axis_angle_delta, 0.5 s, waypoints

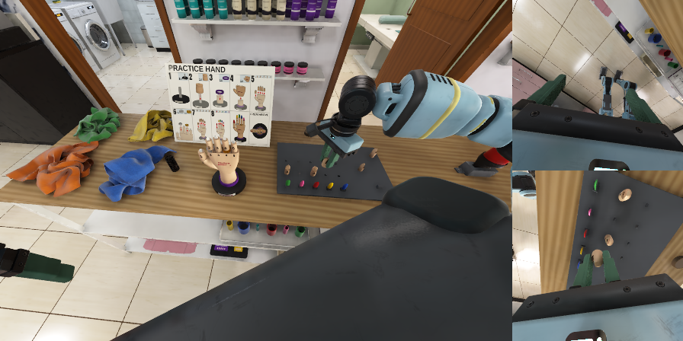R 419 -382 915, 0 -1 -100, 100 0 0, 20. L 328 263 1033, 0 0 -100, 0 -100 0, 110. Base. Head -24 51. Camera 180 -31 1313, 57 -26 -78, -41 -91 0

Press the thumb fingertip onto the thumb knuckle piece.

right position: 7.0 15.5 7.6; rotation: 0.02 0.01 -1.00 12.1; gripper: 0.0
left position: 0.0 0.0 0.0
base: 0.0 0.0 0.0
